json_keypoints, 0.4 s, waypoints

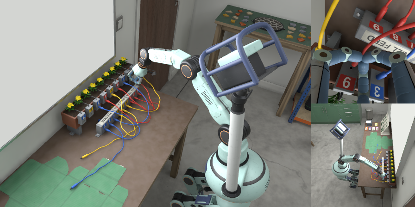R 650 -229 112, 34 -3 -94, 8 100 0, 0, tips 0 -10 133, 3 3 134, -7 4 133. Base. Camera -55 1090 1228, 29 -70 -65, -89 -44 8
{"arm": {"points": [609.1, -225.1, 225.0, 649.1, -238.7, 112.3, 650.7, -218.8, 112.2], "thumb": [0.0, -9.9, 133.0], "index": [3.5, 3.1, 134.2], "middle": [-6.6, 4.3, 132.6]}, "base": [0.0, 0.0, 0.000]}

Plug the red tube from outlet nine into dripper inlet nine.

{"arm": {"points": [617.6, -226.7, 224.9, 661.4, -256.1, 114.1, 665.8, -205.3, 114.1], "thumb": [0.0, 15.4, 109.4], "index": [-28.1, -15.8, 90.4], "middle": [21.6, -12.6, 95.9]}, "base": [-0.2, 0.0, 0.000]}
